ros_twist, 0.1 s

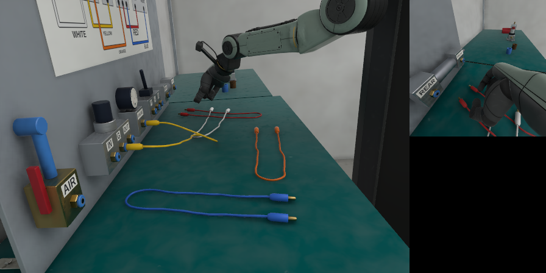R 68 -621 45, 44 -38 -81, -72 -69 -7, 11, tips 22 35 129, 23 78 130, 8 52 90, -13 48 80. Base. Camera 721 157 280, -62 -71 -34, -73 68 -8

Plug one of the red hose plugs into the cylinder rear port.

twist: {linear: {x: 0.000, y: 0.000, z: 0.000}, angular: {x: 0.00, y: 0.00, z: 0.00}}
gripper: {position: 0.011}
thumb: {thumb_x: 0.000, thumb_y: 0.000, thumb_z: 0.000}
index: {index_x: 0.000, index_y: 0.000, index_z: 0.000}
middle: {middle_x: 0.000, middle_y: 0.000, middle_z: 0.000}
ring: {ring_x: 0.000, ring_y: 0.000, ring_z: 0.000}
cmd_vel: {linear: {x: 0.000, y: 0.000}, angular: {z: 0.00}}
